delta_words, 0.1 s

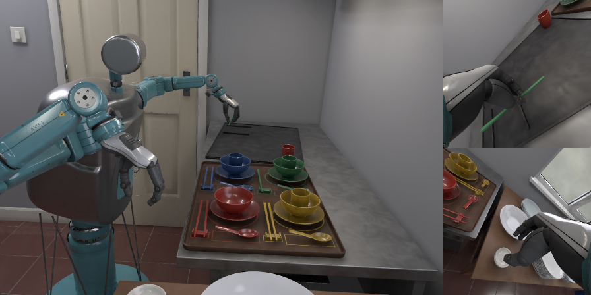R -161 351 666, 0 100 0, 93 0 -37, 48, tips 15 15 124, 21 78 126, 4 78 125. L 60 462 1691, 0 100 0, -99 0 14, 1, tips 15 -40 125, 21 -55 126, 4 -55 126. Base. Camera 553, 1 34 94, 100 -3 0

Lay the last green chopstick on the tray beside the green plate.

R right 0 open 1t500500500m500500500 L right 12 up 3 near 56 ccw 1 close 1t501488496i500508497m500505498 B500500500
